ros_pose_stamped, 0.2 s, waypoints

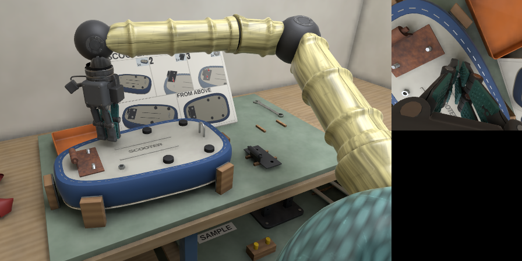R 731 -172 142, 0 0 -100, 41 -91 0, 6. Camera 113 211 521, 57 -67 -47, -76 -65 0
pose: {position: {x: 0.7308, y: -0.1715, z: 0.1423}, orientation: {x: -0.978, y: -0.211, z: 0.000, w: 0.001}}
gripper: {position: 0.0060}

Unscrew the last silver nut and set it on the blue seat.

pose: {position: {x: 0.7306, y: -0.1713, z: 0.1330}, orientation: {x: -0.978, y: -0.210, z: -0.001, w: 0.001}}
gripper: {position: 0.0001}
